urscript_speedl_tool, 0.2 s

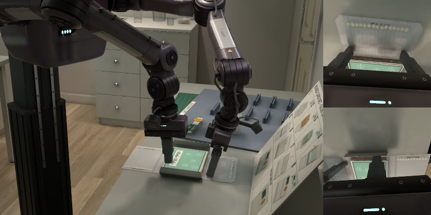R 27 539 1027, 9 100 -2, -97 9 23, 0. L 160 584 1089, -21 98 5, -23 0 -97, 107. Base. Camera 600, 1 36 93, 100 -2 0

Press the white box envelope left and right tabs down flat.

speedl(in_tool([-0.003, -0.024, 0.001, -0.35, -0.01, 0.01]), a=5) # right
rq_move(255) # right
speedl(in_tool([0.003, -0.004, 0.020, 0.00, 0.00, 0.00]), a=5) # left
rq_move(6) # left
set_base([0.000, 0.000, 0.00])
